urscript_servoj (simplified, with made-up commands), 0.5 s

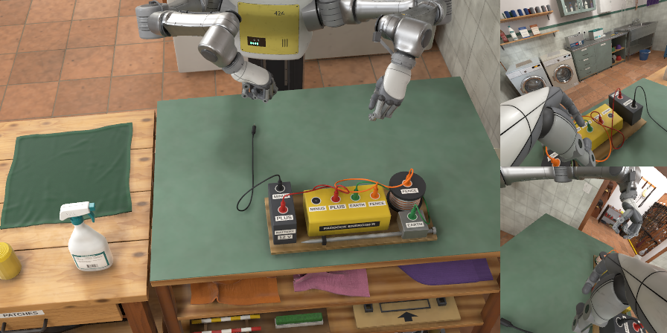R joints 108 40 -66 75 128 -78 -23, 635 34 260, -8 -3 -100, 2 100 -3, 8, tips 17 34 122, 18 68 123, 7 47 80, -11 44 72. L joints 103 81 -74 89 106 -66 41, 704 352 295, 1 -38 -93, -100 0 0, 11, tips 16 -31 122, 18 -70 124, 7 -47 80, -11 -43 71. Torso joints 559. Base. Camera 1958 244 1459, -66 -12 -74, -14 99 -4
right: servoj([1.8915, 0.7006, -1.1574, 1.3043, 2.2353, -1.3564, -0.4080])
right: rq_move(237)
right: set_thumb([0.017, 0.034, 0.122])
right: set_index([0.018, 0.068, 0.123])
right: set_middle([0.007, 0.047, 0.080])
right: set_ring([-0.011, 0.044, 0.072])
left: servoj([1.7932, 1.4165, -1.2959, 1.5520, 1.8548, -1.1541, 0.7208])
left: rq_move(227)
left: set_thumb([0.016, -0.031, 0.122])
left: set_index([0.018, -0.070, 0.124])
left: set_middle([0.007, -0.047, 0.080])
left: set_ring([-0.011, -0.043, 0.071])
set_torso([0.559])
set_base([0.000, 0.000, 0.0000])

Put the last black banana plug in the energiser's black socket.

right: servoj([1.7556, 0.7243, -1.1384, 1.3200, 2.4614, -1.4738, -0.3374])
right: set_middle([0.007, 0.047, 0.081])
left: servoj([1.7928, 1.4159, -1.2960, 1.5508, 1.8548, -1.1542, 0.7200])
left: rq_move(229)
set_base([0.000, 0.000, -0.0001])
